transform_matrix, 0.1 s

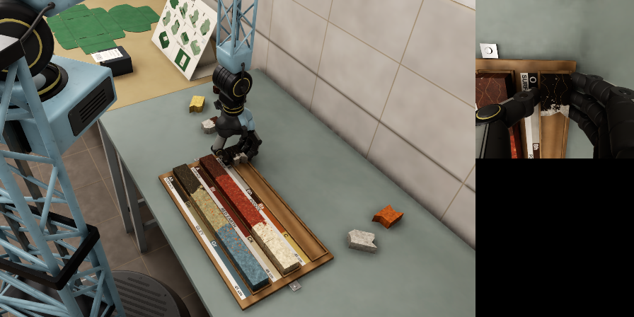R 464 -300 39, 7 -5 -100, 76 -65 8, 39, tips 0 -32 175, 30 30 178, 0 30 178, -30 31 177. Base. Camera -418 -575 889, 70 21 -69, 33 -94 4
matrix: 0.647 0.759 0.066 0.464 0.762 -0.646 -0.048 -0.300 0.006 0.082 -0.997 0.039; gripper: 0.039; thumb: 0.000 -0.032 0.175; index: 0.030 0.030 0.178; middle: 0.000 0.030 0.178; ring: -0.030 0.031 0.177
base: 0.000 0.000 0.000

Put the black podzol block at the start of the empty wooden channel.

matrix: 0.647 0.759 0.068 0.465 0.762 -0.645 -0.049 -0.300 0.007 0.083 -0.997 0.039; gripper: 0.024; thumb: 0.000 -0.024 0.173; index: 0.030 0.026 0.177; middle: 0.000 0.025 0.177; ring: -0.030 0.026 0.176
